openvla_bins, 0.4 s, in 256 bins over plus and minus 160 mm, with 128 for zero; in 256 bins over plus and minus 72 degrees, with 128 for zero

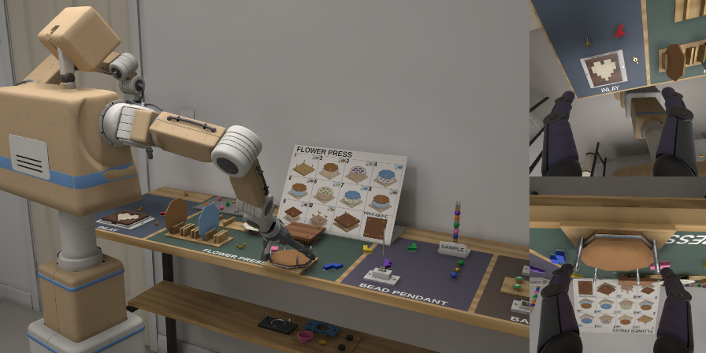R 71 220 1685, 37 52 77, -86 -13 50, 126, tips 0 -75 146, 0 74 147. L -450 -85 2009, 0 97 26, 78 16 -61, 126, tips 0 75 146, 0 -74 147. Base. Camera 692, -1 -97 -26

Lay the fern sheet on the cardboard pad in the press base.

114 94 166 123 128 131 255 128 128 128 128 128 128 128 128 127 128 128 128 255 128 128 128 128 128 128 128 128 128
